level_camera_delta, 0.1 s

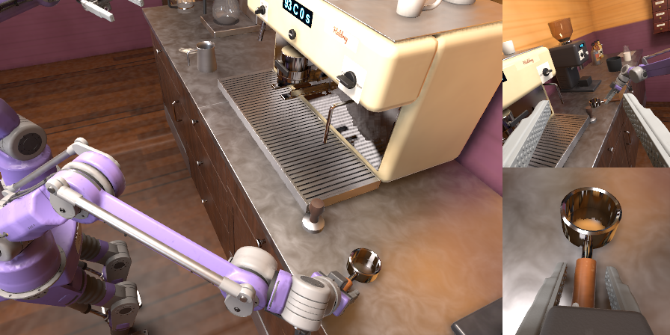R 219 725 380, 51 71 49, 69 0 -72, 42. L -311 314 900, 76 7 -65, -65 15 -74, 80. Camera 744, 1 69 73, 100 -1 0

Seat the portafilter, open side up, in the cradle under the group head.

R500500500500500500460 L500500500
